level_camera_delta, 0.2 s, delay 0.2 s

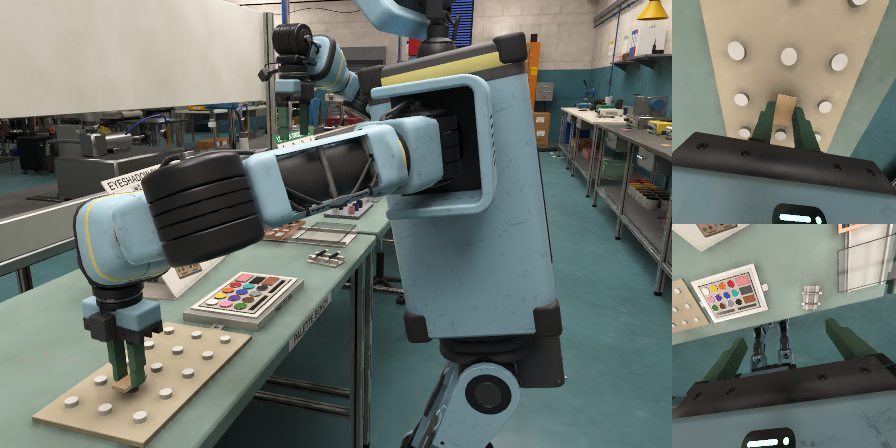R -98 111 1243, 0 100 0, 31 0 95, 110. L -317 427 703, 0 100 0, 91 0 -42, 25. Base. Camera 467, 0 26 97, 100 0 0

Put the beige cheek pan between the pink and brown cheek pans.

R500500500 L517457557499499500497 B500500500
